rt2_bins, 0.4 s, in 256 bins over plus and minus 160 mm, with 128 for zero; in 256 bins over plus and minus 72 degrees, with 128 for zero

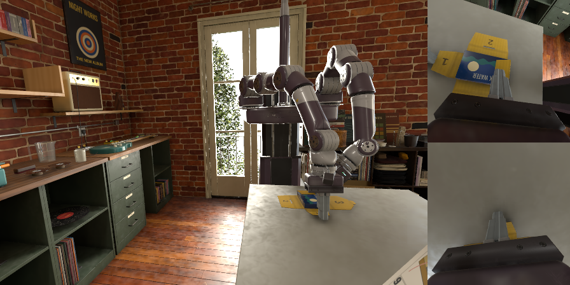R 560 -32 878, 8 0 -100, -7 -100 -1, 0. L 404 3 897, -7 -72 -70, -100 6 3, 0. Base. Camera 1190 -309 1211, -98 -7 -16, -7 100 -4

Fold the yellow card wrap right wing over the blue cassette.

0 123 128 137 129 141 128 255 128 128 128 128 128 128 255 128 128 128
